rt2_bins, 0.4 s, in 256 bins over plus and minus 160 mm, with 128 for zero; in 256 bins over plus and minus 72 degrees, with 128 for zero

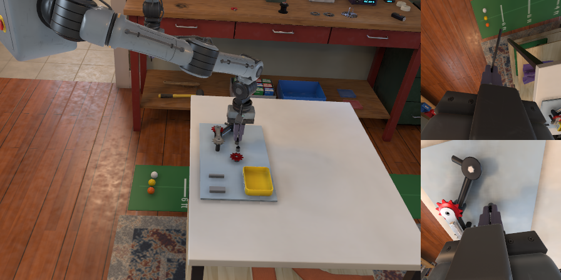R 570 -349 45, 0 0 -100, 81 -59 0, 7. L 568 246 129, 0 0 -100, 47 -88 0, 3. Base. Camera -372 -1293 984, 53 61 -59, 79 -61 7

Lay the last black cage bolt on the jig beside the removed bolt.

0 128 128 124 128 128 128 191 128 128 128 128 128 128 255 128 128 128
